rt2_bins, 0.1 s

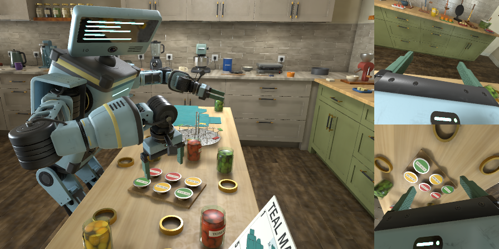R 441 -335 153, -4 27 -96, -70 -69 -16, 110. L 588 286 252, 96 2 -27, 2 -100 0, 110. Base. Camera 637 -1065 553, -16 93 -32, 99 17 1

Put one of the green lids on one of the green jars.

0 134 135 129 121 129 123 0 128 128 128 128 128 128 0 128 128 128
